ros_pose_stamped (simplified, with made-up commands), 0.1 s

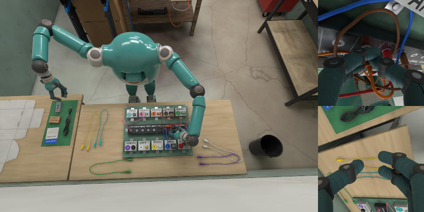R 310 -467 1056, 33 0 -94, -89 32 -32, 19, tips 0 -19 146, 12 18 147, -12 18 147. L 516 261 887, -46 -41 -78, 46 -87 19, 0, tips 0 6 143, 12 4 143, -12 -14 147. Base. Camera 762 166 1951, -38 1 -93, 4 100 -1
right_pose: {position: {x: 0.3101, y: -0.4674, z: 1.0556}, orientation: {x: -0.577, y: 0.799, z: -0.098, w: 0.137}}
right_gripper: {position: 0.0193}
right_thumb: {thumb_x: 0.0000, thumb_y: -0.0187, thumb_z: 0.1457}
right_index: {index_x: 0.0115, index_y: 0.0179, index_z: 0.1470}
right_middle: {middle_x: -0.0115, middle_y: 0.0175, middle_z: 0.1466}
left_pose: {position: {x: 0.5159, y: 0.2609, z: 0.8866}, orientation: {x: 0.923, y: 0.199, z: -0.285, w: 0.163}}
left_gripper: {position: 0.0000}
left_thumb: {thumb_x: 0.0000, thumb_y: 0.0058, thumb_z: 0.1430}
left_index: {index_x: 0.0115, index_y: 0.0036, index_z: 0.1432}
left_middle: {middle_x: -0.0115, middle_y: -0.0139, middle_z: 0.1467}
base: {forward: 0.0000, left: 0.0000, turn_left: 0.000}

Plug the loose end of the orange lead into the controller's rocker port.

right_pose: {position: {x: 0.3104, y: -0.4671, z: 1.0556}, orientation: {x: -0.577, y: 0.799, z: -0.098, w: 0.137}}
right_gripper: {position: 0.0195}
right_thumb: {thumb_x: 0.0000, thumb_y: -0.0186, thumb_z: 0.1458}
right_index: {index_x: 0.0115, index_y: 0.0179, index_z: 0.1471}
right_middle: {middle_x: -0.0115, middle_y: 0.0173, middle_z: 0.1466}
left_pose: {position: {x: 0.5158, y: 0.2612, z: 0.8803}, orientation: {x: 0.924, y: 0.200, z: -0.283, w: 0.162}}
left_thumb: {thumb_x: 0.0000, thumb_y: -0.0203, thumb_z: 0.1257}
left_index: {index_x: 0.0115, index_y: 0.0206, index_z: 0.1320}
left_middle: {middle_x: -0.0115, middle_y: 0.0131, middle_z: 0.1338}
base: {forward: -0.0001, left: 0.0000, turn_left: 0.000}
